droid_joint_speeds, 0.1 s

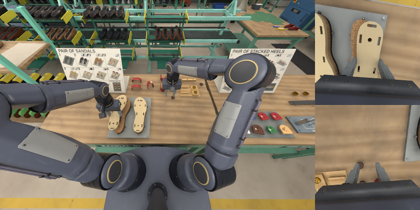R joints -11 40 12 87 -29 64 36, 502 -84 74, -1 0 -100, 1 100 0, 42. L joints -5 10 -9 122 -25 50 15, 351 257 67, 0 0 -100, -4 100 0, 56. Torso joints 505. Base. Head 0 56. Camera 44 0 627, 56 0 -83, 0 -100 0

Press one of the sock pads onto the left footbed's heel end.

[0.15, 0.08, -0.04, -0.19, 0.00, 0.03, -0.23, 0.61, -0.03, 0.03, 0.02, 0.02, -0.01, -0.03, 0.07, 0.58, 0.000, 0.000, 0.000, 0.00, 0.00, 0.00]
